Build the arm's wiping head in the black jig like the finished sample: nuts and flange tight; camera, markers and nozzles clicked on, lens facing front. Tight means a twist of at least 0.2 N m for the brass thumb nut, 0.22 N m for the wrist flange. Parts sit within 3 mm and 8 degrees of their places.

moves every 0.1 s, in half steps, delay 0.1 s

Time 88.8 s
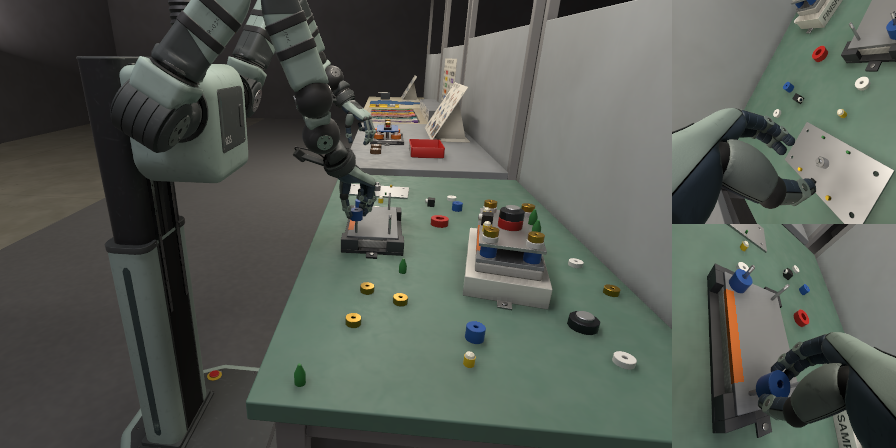C522 R510576465500600500581499558021t513523604i520557605m505557605r491535547e468464438 L515556571500600500411501546038t513486605i520436606m505435605r492466555e464457557

R496528498
R496518498t500509498i500495500m500495499r500501500
R496512498t500503500i500498500m500498500r500501500
R498508498t500499500i500500499m500500499r500499500
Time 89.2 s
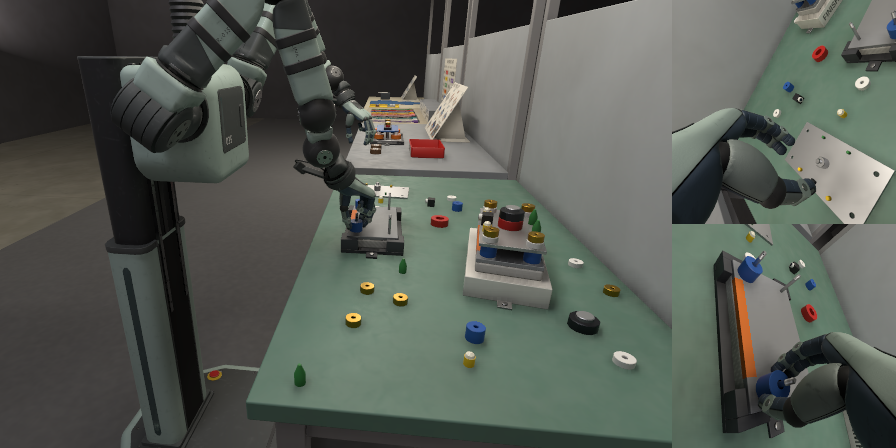C522 R510582465500600500581499558021t512523604i520557605m505557605r491536547e473469438 L515556571500600500411500546038t513486605i520436606m505435605r492466555e464457557

R498506498i499501499m500500499r500499500
Rt500499500m500501500
Rt500499500i500501500m500501500
Rt500497500i500503500m500503500
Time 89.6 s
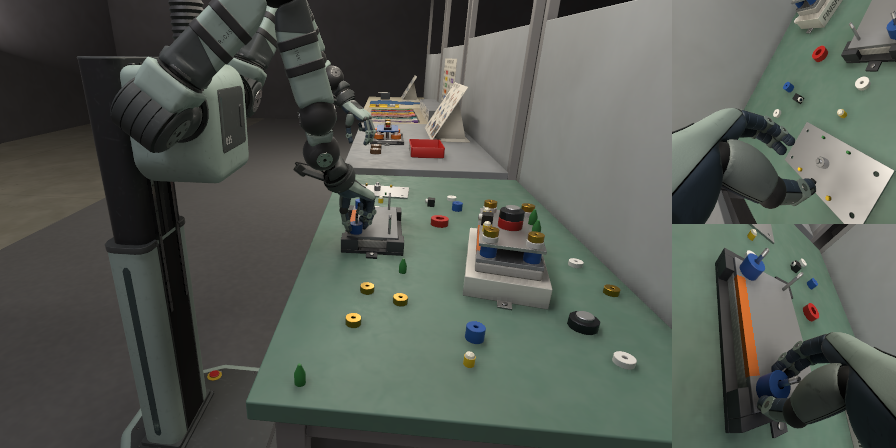C522 R510583465500600500581500558025t512521604i519559604m505559605r491535547e474469438 L515556571500600500411500546038t513486605i520436606m505435605r492466555e464457557

Rt500493500i500507501m500506500r500499502
Rm500506500r500499504
Rm500504500r500499505
Ri501500500m500501500r500499505
